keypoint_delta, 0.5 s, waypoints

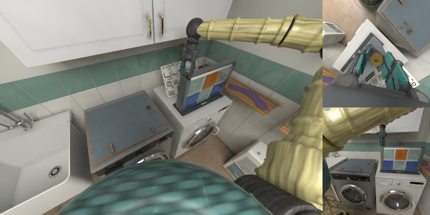R 164 366 629, 0 100 0, -82 0 57, 41. Base. Head -8 48. Camera 1589, 0 75 67, 100 0 0

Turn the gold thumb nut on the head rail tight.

R500500499482500511519500490 E500500
